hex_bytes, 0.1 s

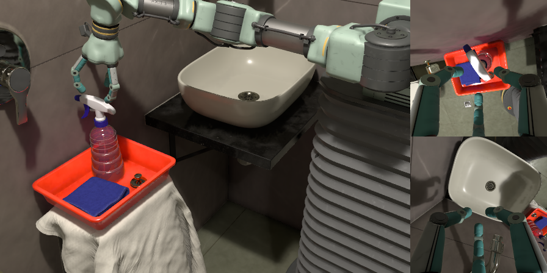R 156 355 1467, 0 100 0, -61 0 -79, 30, tips 0 -23 147, 20 12 147, -20 12 147. L -264 519 1030, -22 97 8, 33 0 94, 64, tips 0 40 147, 35 -20 147, -35 -20 146. Camera 1482, 0 54 84, 100 1 0

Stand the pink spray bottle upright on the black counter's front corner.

800800800800800800C938008008008008008008008008007FE7F78778077FE7E78C9800800800800800800800800800
